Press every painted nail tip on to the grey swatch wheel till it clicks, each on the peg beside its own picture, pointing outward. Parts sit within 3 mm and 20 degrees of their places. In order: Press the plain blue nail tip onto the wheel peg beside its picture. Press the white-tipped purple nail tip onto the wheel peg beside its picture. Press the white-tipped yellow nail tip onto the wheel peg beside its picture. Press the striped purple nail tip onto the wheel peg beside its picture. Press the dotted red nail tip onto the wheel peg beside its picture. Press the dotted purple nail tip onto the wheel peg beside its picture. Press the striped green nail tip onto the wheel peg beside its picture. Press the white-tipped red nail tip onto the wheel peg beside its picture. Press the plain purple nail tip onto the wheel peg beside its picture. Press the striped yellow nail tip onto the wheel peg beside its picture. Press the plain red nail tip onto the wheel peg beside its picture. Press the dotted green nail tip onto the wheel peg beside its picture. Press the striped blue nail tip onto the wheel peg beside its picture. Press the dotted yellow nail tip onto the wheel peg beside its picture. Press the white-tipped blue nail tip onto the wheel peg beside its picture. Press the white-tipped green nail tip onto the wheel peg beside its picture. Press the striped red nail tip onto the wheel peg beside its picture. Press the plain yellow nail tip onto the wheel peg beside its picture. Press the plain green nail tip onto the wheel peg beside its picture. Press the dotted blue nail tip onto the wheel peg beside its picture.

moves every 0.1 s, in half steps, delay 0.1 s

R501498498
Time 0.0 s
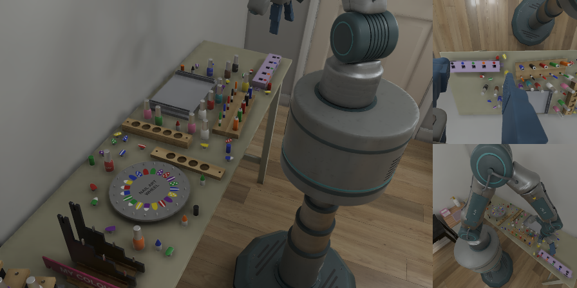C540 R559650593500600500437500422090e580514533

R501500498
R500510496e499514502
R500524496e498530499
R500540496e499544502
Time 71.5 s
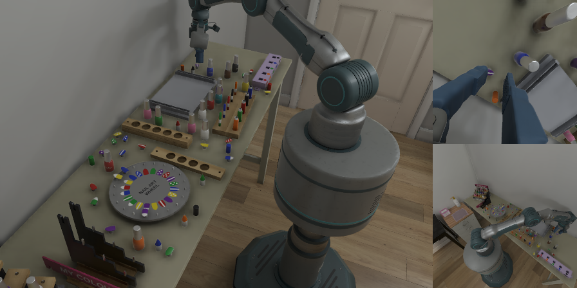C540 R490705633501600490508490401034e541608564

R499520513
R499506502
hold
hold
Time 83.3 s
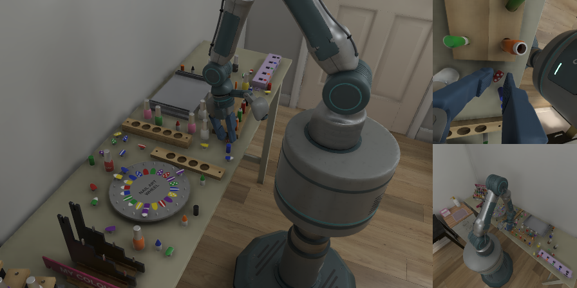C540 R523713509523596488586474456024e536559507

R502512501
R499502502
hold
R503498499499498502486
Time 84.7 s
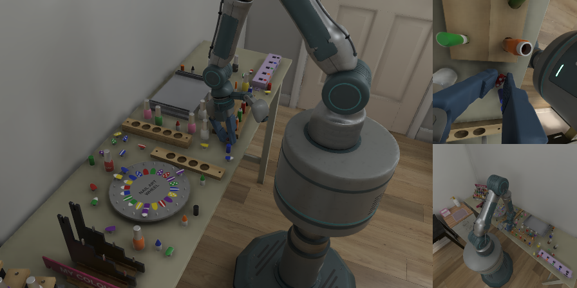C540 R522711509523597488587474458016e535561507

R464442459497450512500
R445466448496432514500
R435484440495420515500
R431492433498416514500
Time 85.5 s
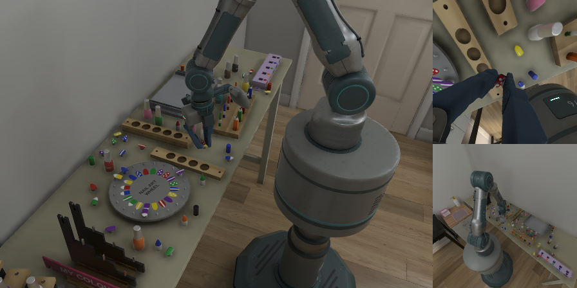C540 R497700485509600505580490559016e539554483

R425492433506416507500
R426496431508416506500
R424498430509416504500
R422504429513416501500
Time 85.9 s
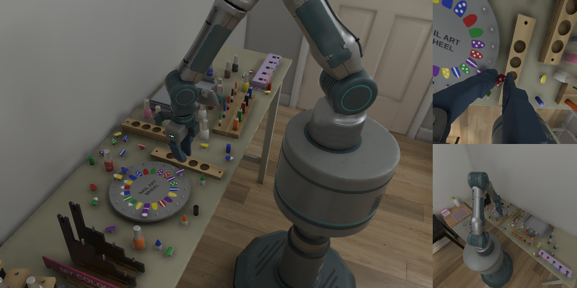C540 R483699472501599512540488591016e536556475

R421506428513416500500
R423508427513418500500
R431508431514424498500
R447510447512442499500
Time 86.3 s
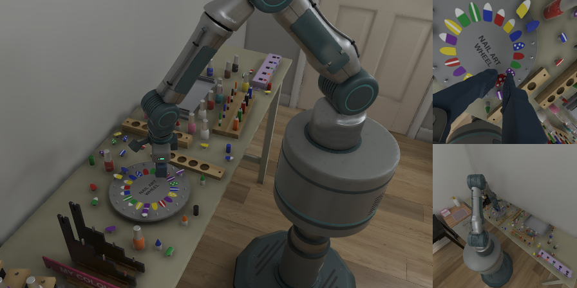C540 R466701457493598521482478596016e530564464

R466510464507464499500
R485506484503484499500
hold
R504498502499500502500
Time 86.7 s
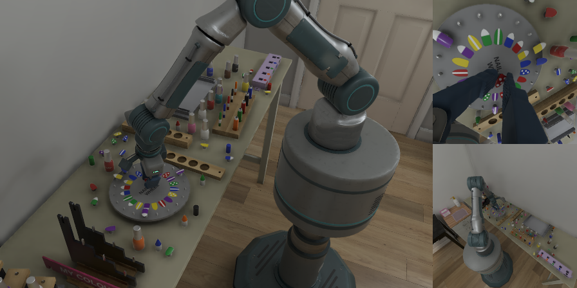C540 R460703451490597524460474588016e526570458

hold
hold
R502512501
R502528501
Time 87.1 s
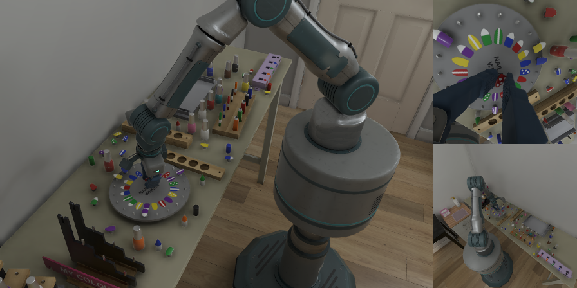C540 R460703451489597523460474588016e526569458

R502526501
R503512499500500500510
hold
hold
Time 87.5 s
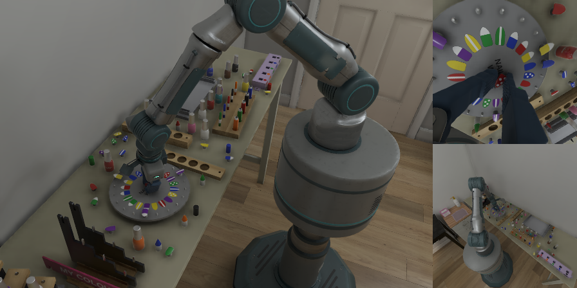C540 R460708451490597524460474588016e524572457

R502498501
hold
hold
R503476499
R504456495499502502500
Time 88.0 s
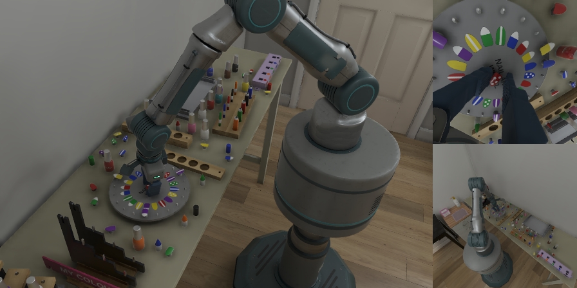C540 R460708451490597523460474588026e524572457

R506454496497520503500
R508472502491540505508
R509488504489560506500
R512494503486574507500
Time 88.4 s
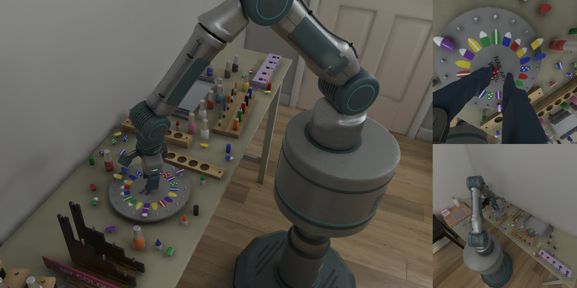C540 R461701450491597522473476593026e527568459

R513498501486580507500
R513498501487580505500
R512498499488580503500
R512498497488580501500
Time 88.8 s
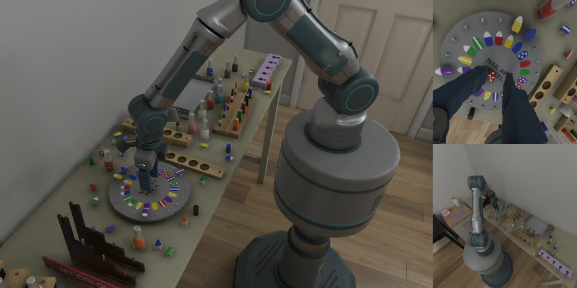C540 R463701451497599516527486595034e527568461

R511498496491580500500
R511498494492580498500
R510498493493578497500
R507500494495574496500
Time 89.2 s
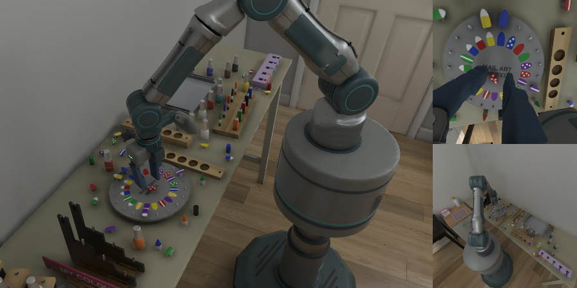C540 R464701450503600508575492566034e526568463

R504502495497556497500
R504504495496534498500
R505504498498516499500
hold
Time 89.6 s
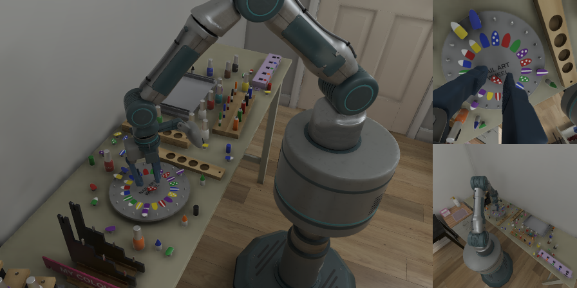C540 R465702449508600503595491531034e524569464

hold
hold
R507492490500516500500
R512488479500532500500
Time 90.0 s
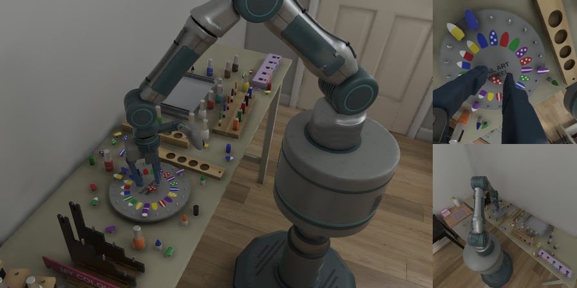C540 R465703449508600503595491528034e524570464

R513494477499534502500
R512502483499528502500
R508504493500516500500
R503500497
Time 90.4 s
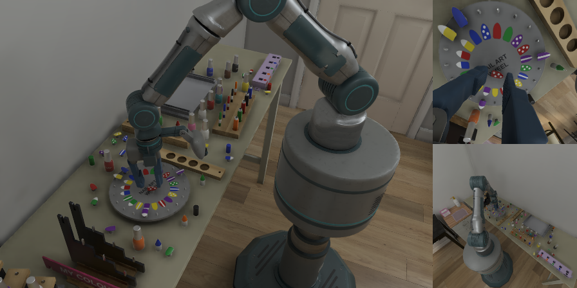C540 R467702445508600501599492507034e525569463

hold
hold
hold
hold
R504514500
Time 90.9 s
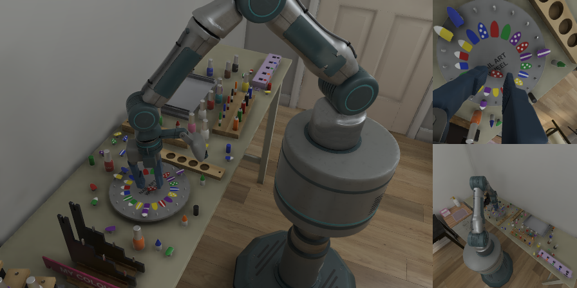C540 R467702444509600501599491505034e525569463

R506528501500502500500
R504526500
R498512499
hold
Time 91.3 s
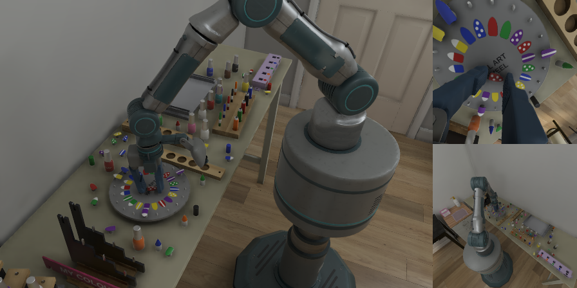C540 R467707444509600501600491504034e523572462

hold
hold
R502496501499500502466
hold
hold
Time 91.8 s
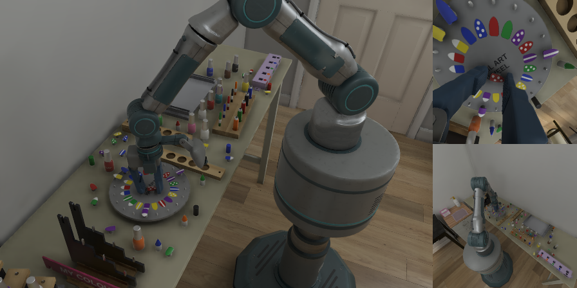C540 R467707444508600501600492504032e522572462

hold
hold
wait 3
R513486524500478500500
R526474549500454500500
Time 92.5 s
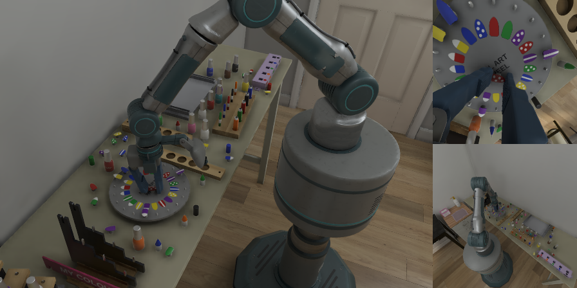C540 R467707444508600500600492504025e523572462

R535470573499432502500
R539476584500422500500
R538486586501418498500
R534492579503422499500
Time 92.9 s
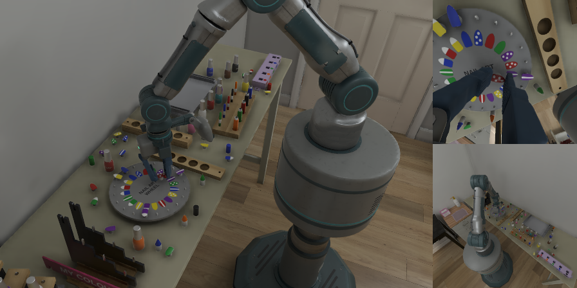C540 R473703457507600503589493546025e528565469

R525498560503440499500
R518502537503460499500
R510502518503480499500
hold
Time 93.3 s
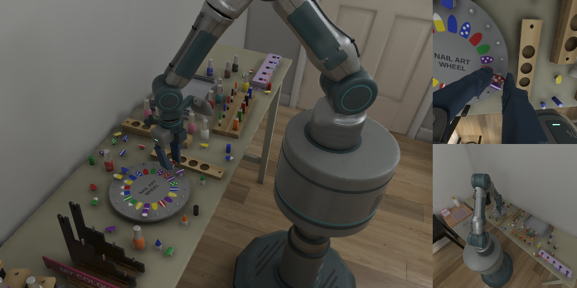C540 R478703470505600506561492579025e530562474

hold
hold
R502506501499504502500
R501512503499506502500
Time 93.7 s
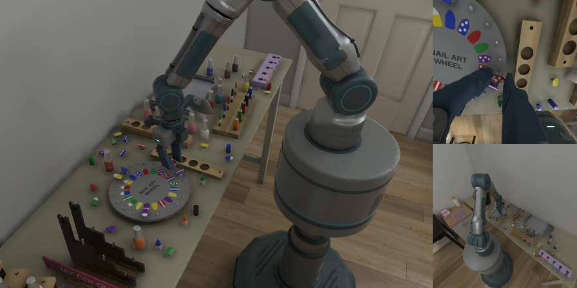C540 R478703471505600507558491581025e530562474

R503514503500506500500
R502510501
R503510499
R503510499
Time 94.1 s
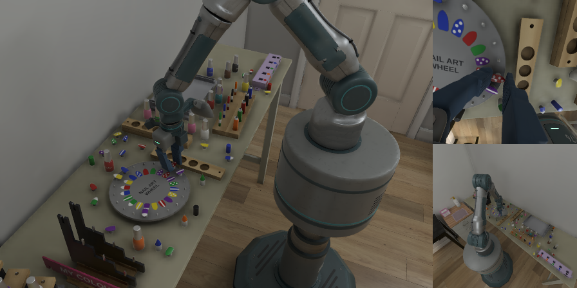C540 R478706471505600507561491579025e528563475

R504512500
R504514500
R504512500
hold
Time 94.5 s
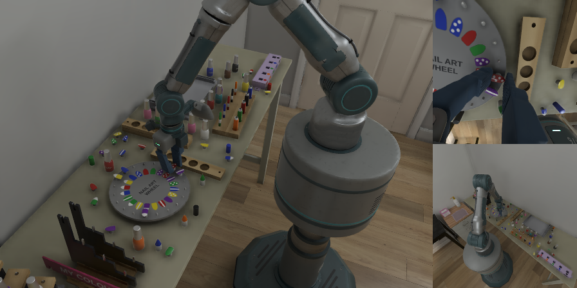C540 R478708471505600507561492579025e527564474

hold
R504504502
R504498502500500500510
R504498502500500500509
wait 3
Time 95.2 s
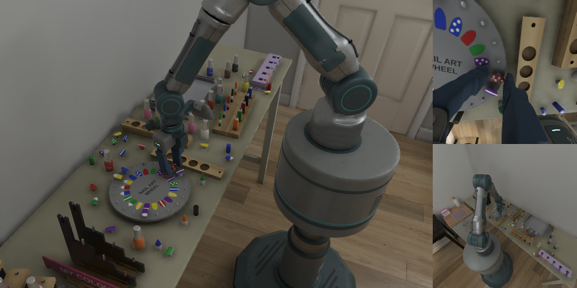C540 R478708471505600507561491579034e527564474

hold
R504492502
R505486502
R504480502
R498474504500502500500
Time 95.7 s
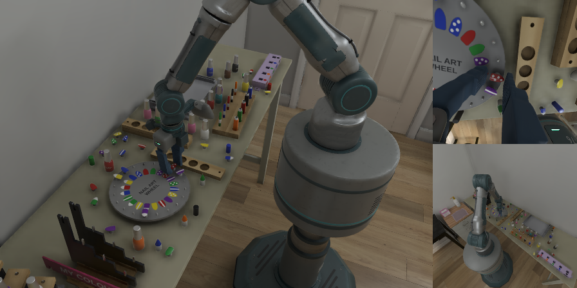C540 R478707472505600507561491579034e528563475

R476470509499516502500
R451470515498532504500
R427474524500548504500
R412478528500556504500
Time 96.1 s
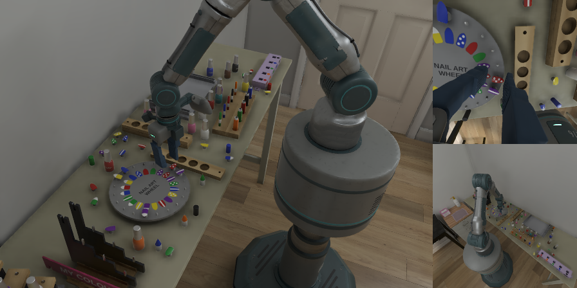C540 R473701473505600506569493572034e529562476

R406482527500560504500
R403482528498562505500
R404482527498562505500
R403486528499560506500
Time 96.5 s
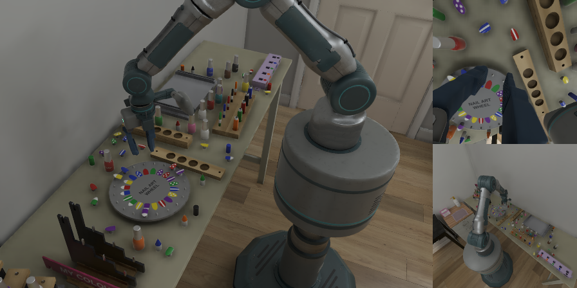C540 R454698479504600504593495537034e522569480

R407506526500558504500
R412526524498556504500
R418546522498552504500
R425554520498546504500
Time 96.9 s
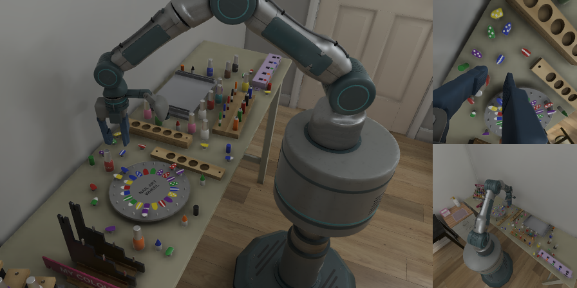C540 R435699484504600501600496495034e512582484

R444550516498534504500
R465536510498520504500
R485516504500510504500
hold
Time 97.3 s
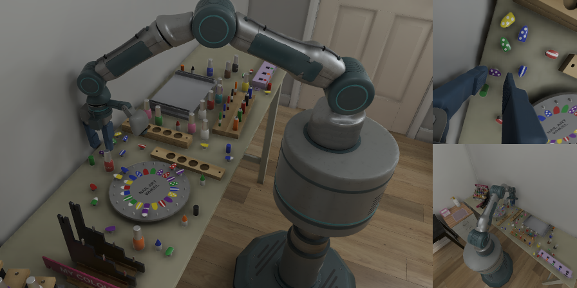C540 R422709488503600499595497470034e504597486

hold
hold
R503516499
R503532497
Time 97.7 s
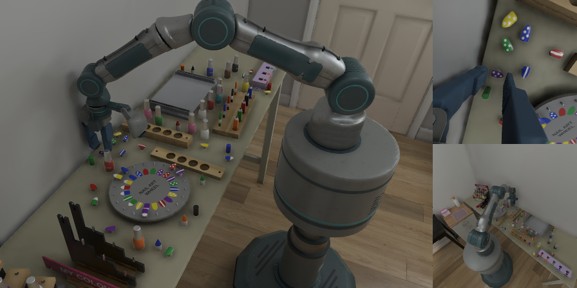C540 R421710488502600499595498468034e503598486

R503532499
R500514500
R499500502
hold
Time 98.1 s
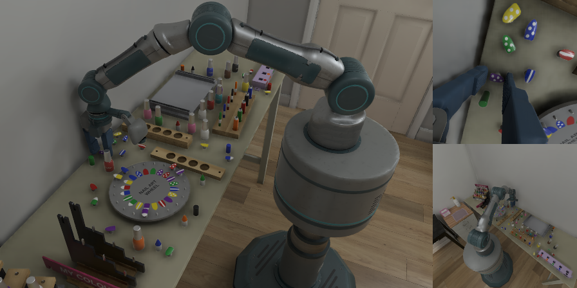C540 R421715487502600499595498468034e502601486

hold
R504498500500500500466
hold
hold
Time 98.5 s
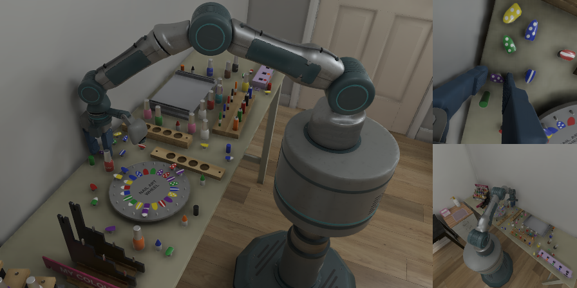C540 R421716488502600499595498468034e502602486

R502496501
hold
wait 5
R504496500
R504494500
